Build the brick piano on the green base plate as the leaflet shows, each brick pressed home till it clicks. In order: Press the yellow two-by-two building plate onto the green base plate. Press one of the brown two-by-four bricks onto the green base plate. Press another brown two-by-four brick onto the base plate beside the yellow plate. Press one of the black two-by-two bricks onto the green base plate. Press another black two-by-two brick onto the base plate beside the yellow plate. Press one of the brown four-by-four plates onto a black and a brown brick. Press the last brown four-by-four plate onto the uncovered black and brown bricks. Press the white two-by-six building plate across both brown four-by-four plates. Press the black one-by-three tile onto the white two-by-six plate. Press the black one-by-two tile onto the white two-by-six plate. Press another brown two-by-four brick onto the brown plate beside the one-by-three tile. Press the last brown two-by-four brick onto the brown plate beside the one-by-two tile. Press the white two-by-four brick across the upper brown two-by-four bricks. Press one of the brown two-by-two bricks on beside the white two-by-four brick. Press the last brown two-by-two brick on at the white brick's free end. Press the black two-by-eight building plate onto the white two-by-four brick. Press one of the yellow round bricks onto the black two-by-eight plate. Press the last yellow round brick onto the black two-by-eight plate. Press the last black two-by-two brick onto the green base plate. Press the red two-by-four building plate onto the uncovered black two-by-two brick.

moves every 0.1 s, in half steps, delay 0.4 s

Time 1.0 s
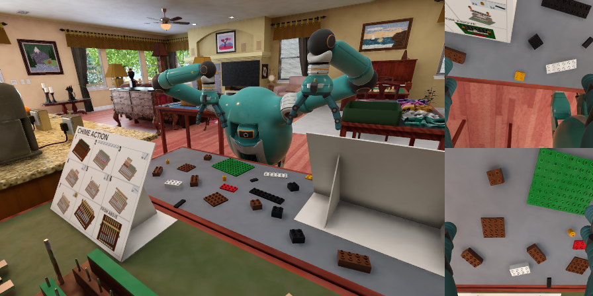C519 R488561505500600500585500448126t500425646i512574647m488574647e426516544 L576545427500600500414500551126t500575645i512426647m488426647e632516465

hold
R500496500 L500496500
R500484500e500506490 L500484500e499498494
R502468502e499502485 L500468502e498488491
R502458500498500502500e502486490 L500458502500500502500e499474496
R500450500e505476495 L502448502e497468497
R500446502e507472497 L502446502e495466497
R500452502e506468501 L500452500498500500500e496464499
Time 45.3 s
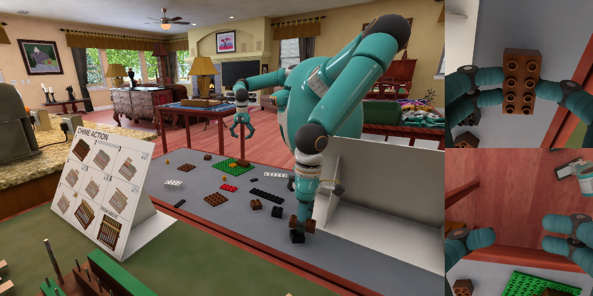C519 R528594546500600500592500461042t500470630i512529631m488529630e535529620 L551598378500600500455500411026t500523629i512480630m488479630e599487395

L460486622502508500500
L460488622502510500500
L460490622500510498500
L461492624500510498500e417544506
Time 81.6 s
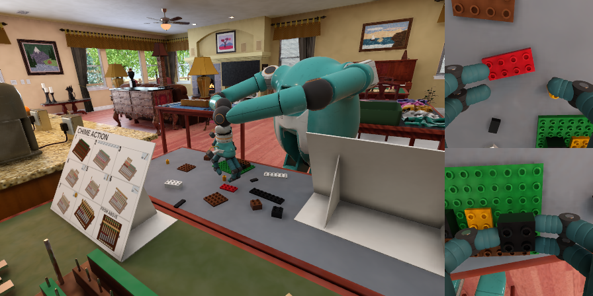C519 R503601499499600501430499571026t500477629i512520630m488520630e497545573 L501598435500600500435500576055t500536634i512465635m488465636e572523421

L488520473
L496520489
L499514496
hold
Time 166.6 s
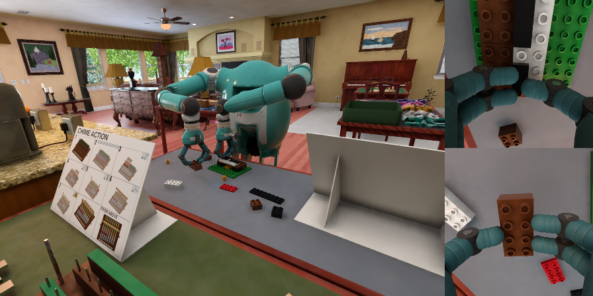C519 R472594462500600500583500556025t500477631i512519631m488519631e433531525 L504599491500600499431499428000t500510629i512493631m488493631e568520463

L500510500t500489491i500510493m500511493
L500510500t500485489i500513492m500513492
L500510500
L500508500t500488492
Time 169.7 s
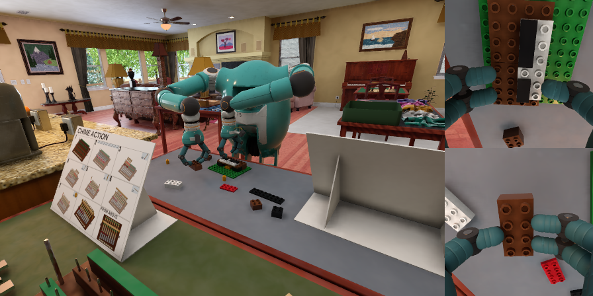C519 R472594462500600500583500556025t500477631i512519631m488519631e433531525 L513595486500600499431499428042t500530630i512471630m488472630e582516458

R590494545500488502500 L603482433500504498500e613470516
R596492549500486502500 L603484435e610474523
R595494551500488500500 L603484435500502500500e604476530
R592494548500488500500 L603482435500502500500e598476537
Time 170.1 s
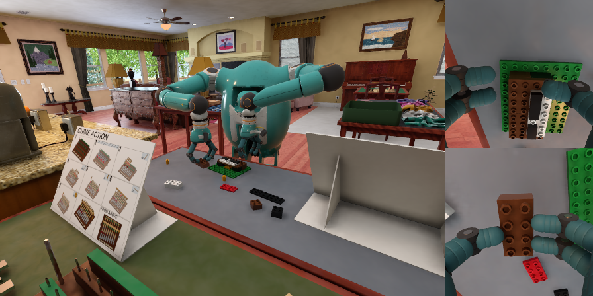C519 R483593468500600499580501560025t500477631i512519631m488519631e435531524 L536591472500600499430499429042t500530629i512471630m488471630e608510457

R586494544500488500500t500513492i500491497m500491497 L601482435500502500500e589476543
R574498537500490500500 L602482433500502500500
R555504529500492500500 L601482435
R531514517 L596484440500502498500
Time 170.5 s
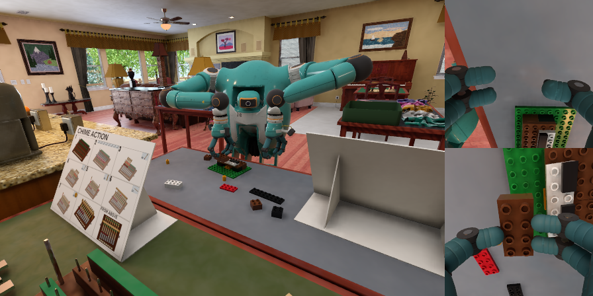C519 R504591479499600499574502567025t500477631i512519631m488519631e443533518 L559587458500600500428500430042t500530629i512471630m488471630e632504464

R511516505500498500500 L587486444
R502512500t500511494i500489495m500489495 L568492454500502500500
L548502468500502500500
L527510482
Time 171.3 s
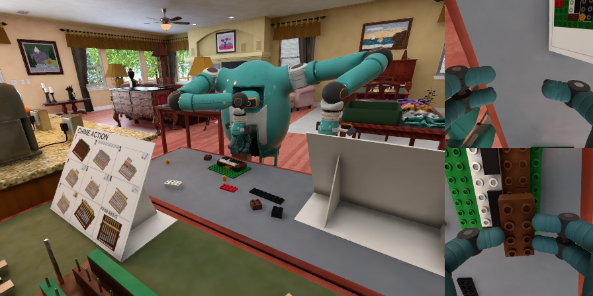C519 R519593487498600498568503573025t500478630i512520632m488520632e451535514 L596582436500600500426500432042t500530629i512471630m488471630e652500478

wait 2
R500502500503500497500
R500504500508500494500
R500508500508502494500
R500510500506502493500
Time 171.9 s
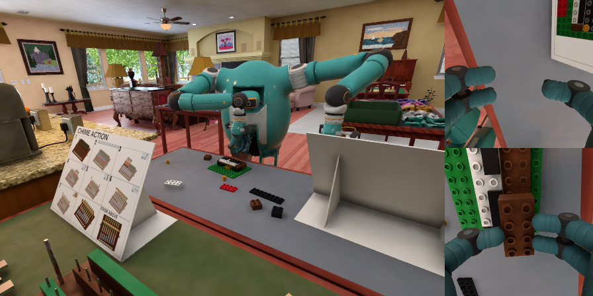C519 R519593487498600498569503573025t500478630i512520632m488520632e450535514 L597584435500600500426500432042t500530629i512471630m488471630e652500478

R500512500
R498512500
R500512500
R500510500
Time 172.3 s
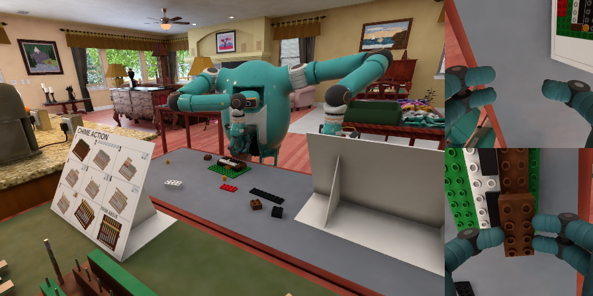C519 R519595487502600502569497572025t500478630i512520632m488520632e449537515 L597584435500600500426500432042t500530629i512471630m488471630e652500478

R498510498
hold
R500504500
R500504500
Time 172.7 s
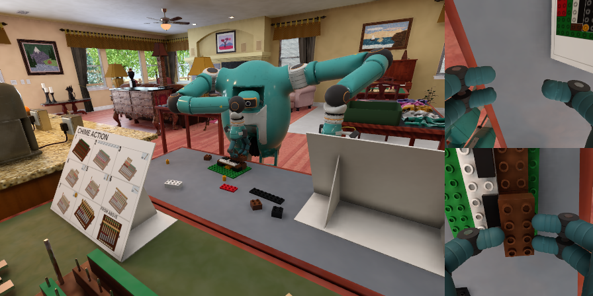C519 R519597487504600503569495572025t500478630i512520632m488520632e449539515 L597584435500600500426500432042t500530629i512471630m488471630e652500478

R500508500
hold
Rt500511495i500489494m500489494
hold
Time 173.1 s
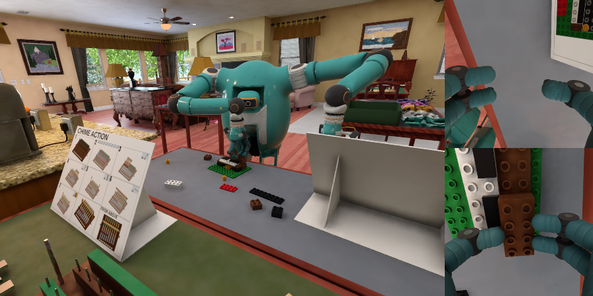C519 R519599487504600503569495572025t500478630i512520632m488520632e449539516 L597584435500600500426500432042t500530629i512471630m488471630e652500478

hold
hold
hold
R500502498500500498500
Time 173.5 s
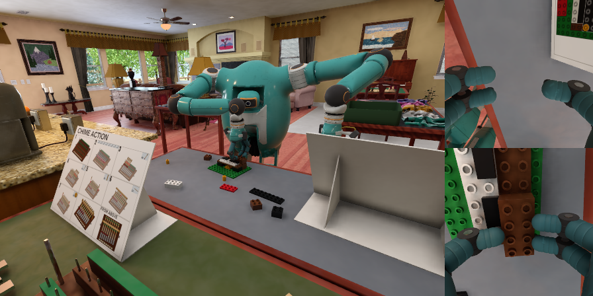C519 R519599487504600503569495572025t500478630i512520632m488520632e449539516 L597584436500600500426500432042t500530629i512471630m488471630e652501478

hold
hold
R500504500
hold
hold
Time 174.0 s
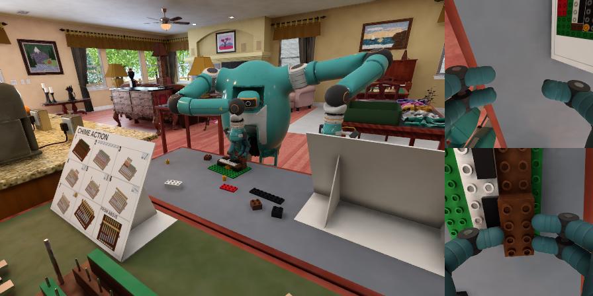C519 R519599487504600503569495572025t500478630i512520631m488519632e449540516 L597584436500600500426500432042t500530629i512471630m488471630e652501478

hold
R500502500
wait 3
R502504500
hold
R500504500500500500500
hold
hold
R500512500502500498500t500516492i500485492m500485491
R500520498503500497500t500518491i500483491m500483490
R500526500503500497500
R498530500505500497500
R498530500t500519489i500484492m500484492
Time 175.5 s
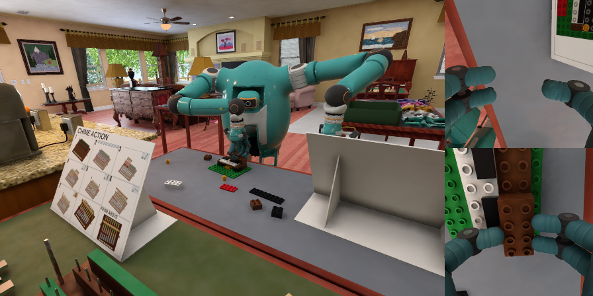C519 R519599486504600503569495572025t500478630i512519631m488519631e449540516 L597584436500600500426500432042t500530629i512471630m488471630e652500478

R498532500504500499500
hold
hold
R500518500500500502500
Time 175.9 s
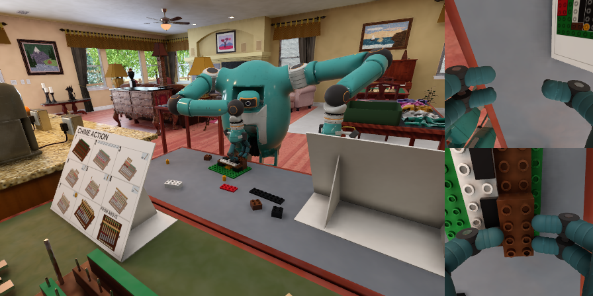C519 R519600486507600505569492572026t500478628i512520630m488520631e449541517 L597584436500600500426500432042t500530629i512471630m488471630e652501478

R500510502497500505500t500514495i500487495m500487495
R500504502497500505500t500505499i500495499m500495499
R500500500497500503500t500499499i500501500m500501500
R500500500t500498499i500502500m500502500
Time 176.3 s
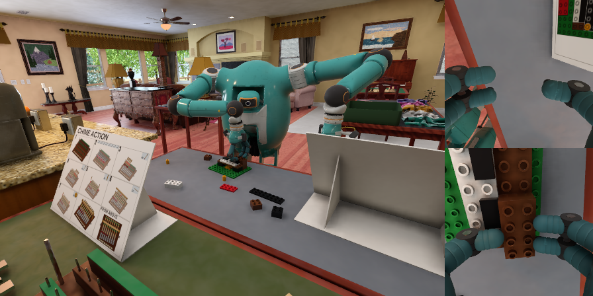C519 R519601486507600505569491572026t500478627i512521630m488521630e449541517 L597584436500600500426500432042t500530629i512471630m488471630e651501478

Rt500496499i500504500m500504500
Ri500505500m500505500
Rt500497501m500504500
hold
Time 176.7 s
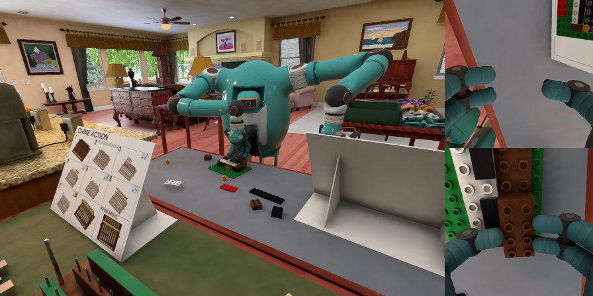C519 R519600486505600503569495572026t500477628i512520630m488520630e449540516 L597584435500600500426500432042t500530629i512471630m488471630e652501478

Rt500499502i500501501
hold
Rm500501500
R500500502
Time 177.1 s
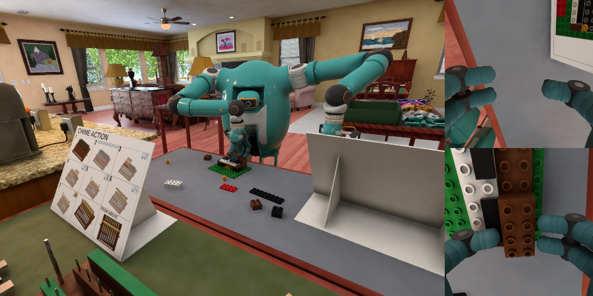C519 R519600486505600503569495572035t500473628i512525630m488525630e449540516 L597584435500600500426500432042t500530629i512471630m488471630e652500478

R500502502
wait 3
R500490500t500497500i500503500m500502500 L507506495
R498478500 L517510489
R485468493500496502500t500498500 L534518479
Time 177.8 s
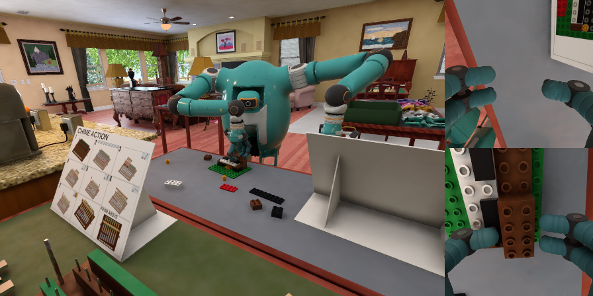C519 R519600487505600503569495572037t500472629i512526631m488526630e449540516 L597584435500600500426500432042t500530629i512471630m488471630e652500478

R467466482500492502500m500501500 L548528470e507502506
R444468469500488500500 L562536461
R420472457500486500500 L572538453
R403480449498484502500 L577542452
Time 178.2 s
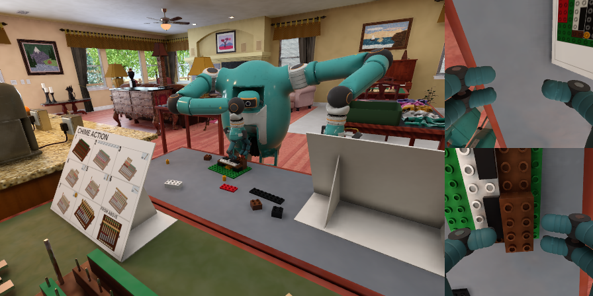C519 R518596486504600503568495573041t500470629i512529631m488528630e448538516 L601586433500600500426500432042t500530629i512471630m488471630e652501478

R394492443498482502500 L574542453498502500500
R391506440500482502500 L565540459
R389518440500482502500 L550538468
R389524440498482502500 L529532482
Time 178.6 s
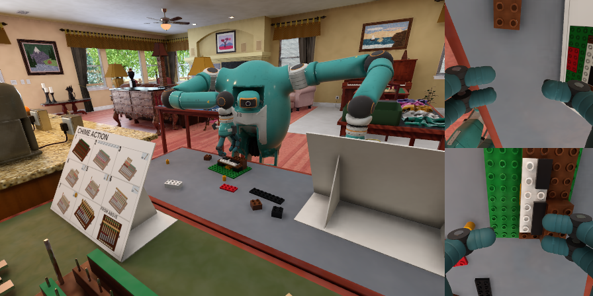C519 R501590477503600502560496580042t500470629i512529631m488529630e440531520 L616594424500600501426501432042t500530629i512471630m488471630e653504479

R391528440498480502500 L510524494
R394528443497480503500 L502512498
R401528447497482503500
R418528455497486503500
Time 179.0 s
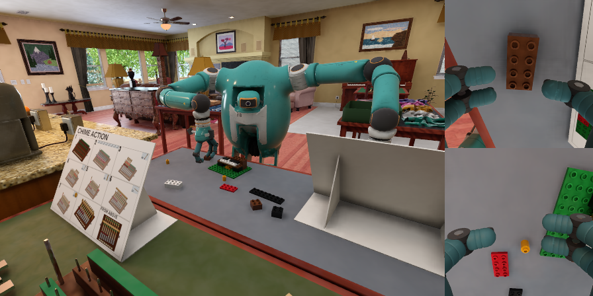C519 R477593463502600502549497587042t500470629i512529631m488529630e434530524 L627602417500600500426500433042t500530629i512471630m488471630e652509477

R438526465498488502500
R466524480498490502500
R488522491
R497514497500498502500
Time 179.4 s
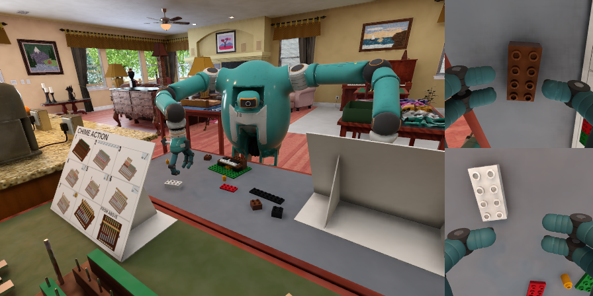C519 R455599451501600501538499593042t500470629i512529631m488529630e436531522 L628604417500600500426500433042t500530629i512471630m488471630e652510477

hold
R500500500
hold
hold
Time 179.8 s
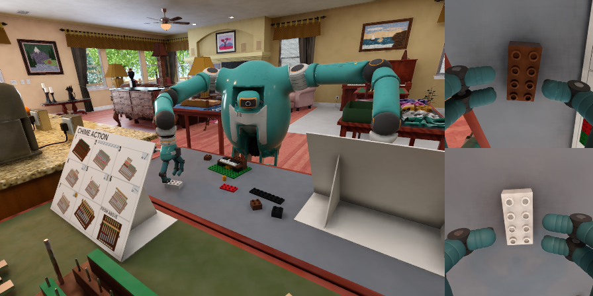C519 R450603449500600500533500594042t500470629i512529631m488529630e438533521 L628604417500600500426500433042t500530629i512471630m488471630e652510477

L498502498
L499506496
L500512498500502502500
L500518500
L500516500500500500500
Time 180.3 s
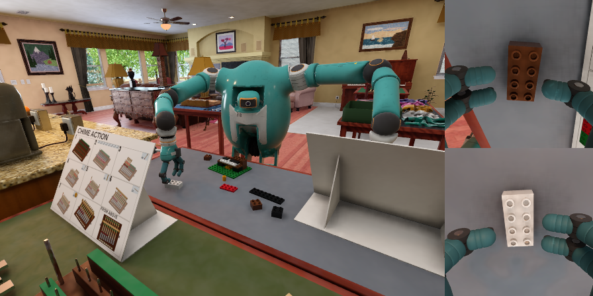C519 R450603449500600500533500594042t500470629i512529631m488529630e438533521 L628604417500600500426500433042t500530629i512471630m488471630e652510477

L500510500
L500506500
hold
hold
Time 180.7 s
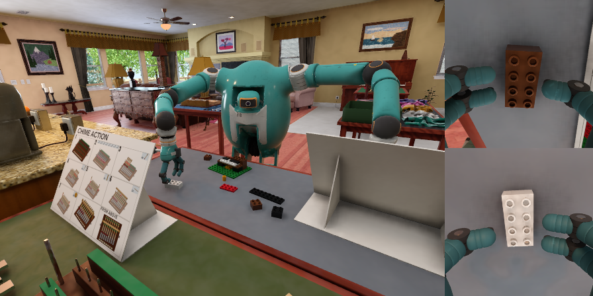C519 R450603449500600500533500594042t500470629i512529631m488529630e438533521 L628607416500600500425500434042t500530629i512471630m488471630e651512476

Lt500495500i500504500m500504500
Li500505500m500505500
Lt500495500m500505500
Li500505500m500505500
Li500505500m500505500
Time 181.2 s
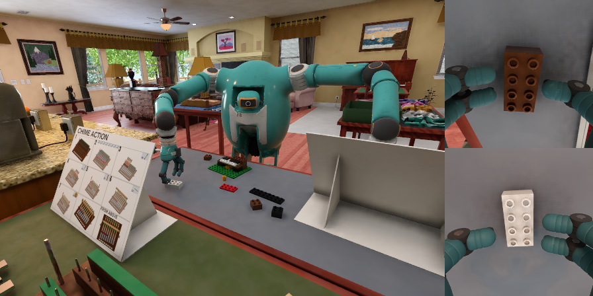C519 R450603449500600500533500594042t500470629i512529631m488529630e438533521 L628608416500600500425500434041t500530629i512471630m488471630e651512476

Lt500498500i500505500m500505500
Lt500502500i500500501m500500501
Lt500498499i500502499m500502499
Lt500493497i500505497m500505497
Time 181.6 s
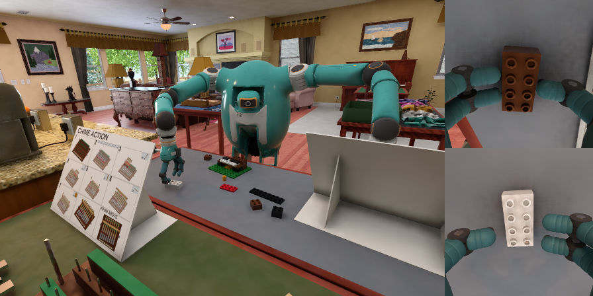C519 R450603449500600500533500594042t500470629i512529631m488529630e438533521 L628608416500600500425500434030t500524629i512477630m488477630e651512476

Lt500490495i500507496m500508496
Lt500491496
Lt500490496i500508497m500509497
hold
Li500508498
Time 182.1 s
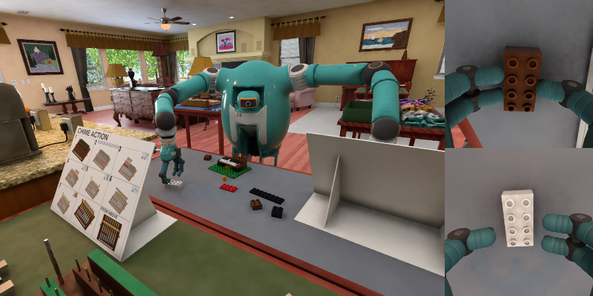C519 R450603449500600500533500594042t500470629i512529631m488529630e438533521 L628608416500600500425500434027t500523629i512480630m488479630e651512476

hold
hold
L500500500
hold
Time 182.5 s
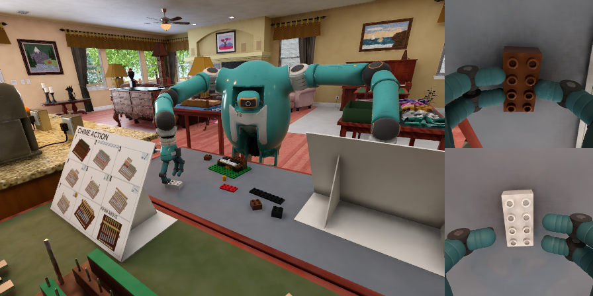C519 R450603449500600500533500594042t500470629i512529631m488529630e438533521 L628607416500600500425500434026t500523629i512480629m488480630e651512476

L500498500
L500496500
L500494500
L500494500
L498486500
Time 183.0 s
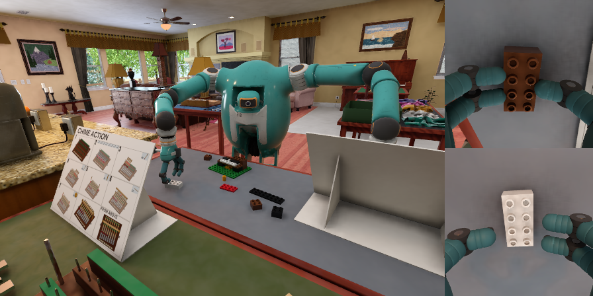C519 R450604449500600500533500594042t500470629i512529631m488529630e438533521 L628607416500600500425500434026t500523629i512480630m488480630e651512476

L493478505
L473478518
L449482535e503478505
L424482552500498500500e500476502
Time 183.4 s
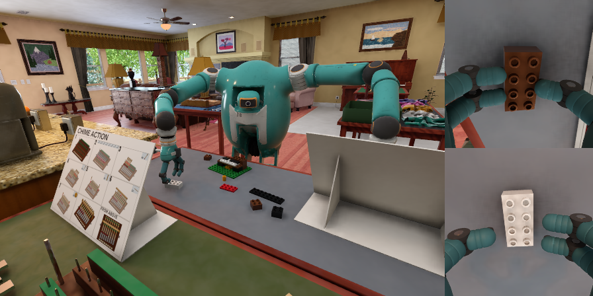C519 R450603449500600500533500594042t500470629i512529631m488529630e438533521 L628606416500600500425500434026t500523630i512481630m488481630e652511477

L410482563e496482499
L400484571502498500500e488490491
L395484572502496500500
L395484574
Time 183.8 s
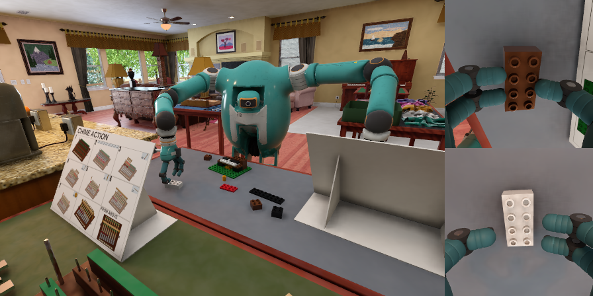C519 R450603449500600500533500594042t500470629i512529631m488529630e438533521 L619602422500600499425500433026t500523630i512481630m488481630e653507478

R500500500 L395482574
L395484572502498500500
L395484572502496498500e441504460
L395484574e429502459
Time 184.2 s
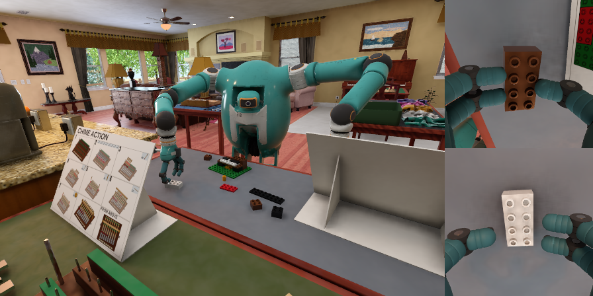C519 R450604449500600500533500594042t500470629i512529631m488529630e438533521 L596598437500600499427500432026t500523630i512481630m488481630e649505475

L395484574e423508460
L395482572500498500500t500489494m500507498e412510461
L397488575502496500500e402514463
L393484572e394510472
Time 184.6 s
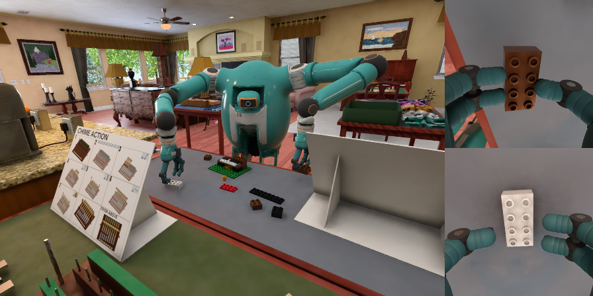C519 R451604449500600500533500594042t500470629i512529631m488529630e438533521 L573594453500600500428500431026t500523630i512481630m488481630e636506466

L395488574502498500500e384512478
L395490574500498500500e378512486
L395494574500496500500e375514498
L398492569e379510509
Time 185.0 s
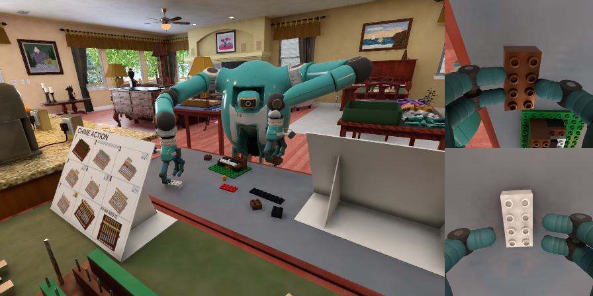C519 R450604449500600500533500594042t500470629i512529631m488529630e438533521 L549591469500600500429500429026t500523630i512481630m488481631e615509458

L405496566
L424502554502498500500
L444504540
L468512523
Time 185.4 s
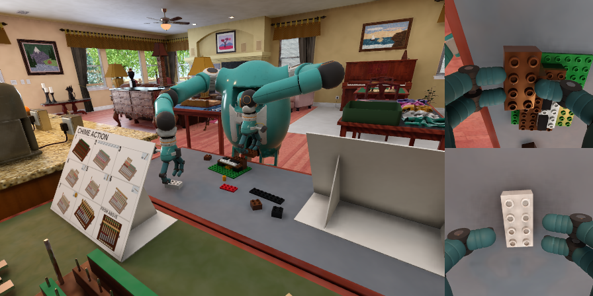C519 R450603449500600500533500594042t500470629i512529631m488529630e439532521 L525589484500600500431500428026t500523630i512481630m488481631e587511457

L488518509
L498512502
hold
L500500500
